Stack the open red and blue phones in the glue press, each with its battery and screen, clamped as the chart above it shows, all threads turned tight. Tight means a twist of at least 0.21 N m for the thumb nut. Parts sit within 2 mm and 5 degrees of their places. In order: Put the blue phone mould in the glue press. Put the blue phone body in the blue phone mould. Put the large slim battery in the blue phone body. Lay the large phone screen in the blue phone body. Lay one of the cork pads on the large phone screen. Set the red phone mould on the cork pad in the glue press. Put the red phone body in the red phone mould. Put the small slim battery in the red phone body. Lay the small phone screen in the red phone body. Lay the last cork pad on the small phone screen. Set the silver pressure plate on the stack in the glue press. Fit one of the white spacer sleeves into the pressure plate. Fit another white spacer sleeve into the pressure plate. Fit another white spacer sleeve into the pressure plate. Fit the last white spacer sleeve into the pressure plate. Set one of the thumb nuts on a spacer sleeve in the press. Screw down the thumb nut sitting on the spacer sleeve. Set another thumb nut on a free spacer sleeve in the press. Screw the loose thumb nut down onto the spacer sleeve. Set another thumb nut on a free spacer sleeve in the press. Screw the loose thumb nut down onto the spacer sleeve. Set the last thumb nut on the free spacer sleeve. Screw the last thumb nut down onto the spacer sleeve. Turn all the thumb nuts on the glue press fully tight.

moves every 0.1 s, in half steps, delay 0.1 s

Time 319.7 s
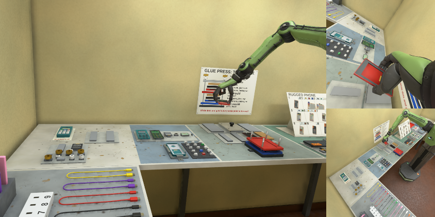C513 R594566606499600500401499511058t515509625i523582625m506582625r490543556e666464595

hold
R521518488499496498500
R546538475501494497500
R565550464500490496500
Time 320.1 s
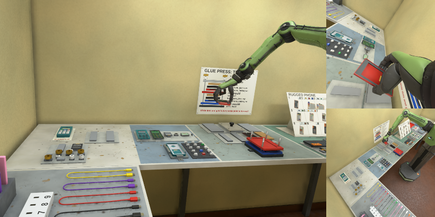C513 R596569605499600500400499509058t515509625i523582625m506582625r490543556e669466597

R572554455500488496500
R573552448500488496500
R572548441498488496500
R572544435499486498500
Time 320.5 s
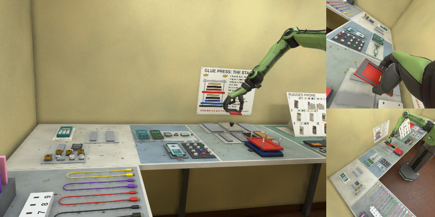C513 R611580595502600501400502501058t515509625i523582625m506582625r490543556e679474601

R571540429499486498500
R568532426497486499500
R565524421497484499500t502511499
R560516418498484501500
